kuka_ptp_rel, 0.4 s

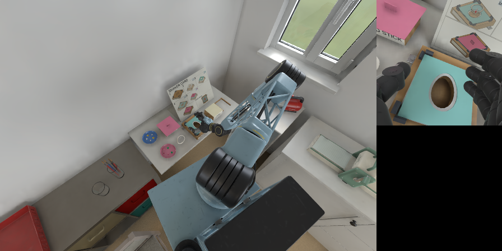R joints 70 81 20 117 -60 -44 43, 571 -241 100, 81 24 -54, 42 -88 24, 89, tips 0 -59 176, 30 54 178, 0 54 178, -30 56 179. Torso joints 818. Camera -1 167 1136, 47 -28 -84, -52 -85 0

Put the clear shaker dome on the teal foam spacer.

PTP_REL {A1 -1.77, A2 1.40, A3 -1.11, A4 2.25, A5 -11.40, A6 0.20, A7 -0.17}
GRIP(90.8)
SET_thumb({thumb_x 0.0, thumb_y 1.0, thumb_z 0.0})
